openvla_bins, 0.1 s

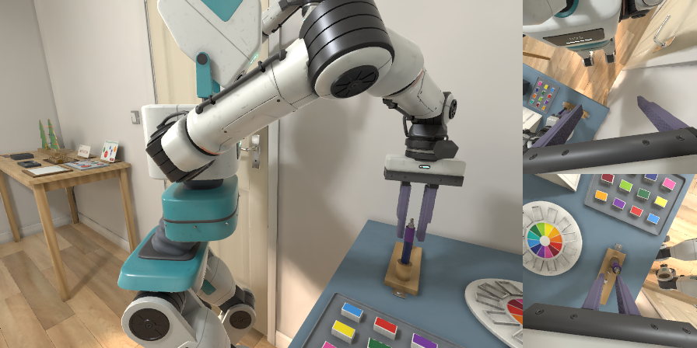R 323 127 521, 0 97 25, -92 -10 38, 27. L 148 -298 730, 0 97 25, -4 -25 97, 128. Base. Camera 360, 0 -97 -25

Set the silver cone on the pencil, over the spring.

128 131 129 128 128 128 53 128 128 128 128 128 128 255 128 128 128
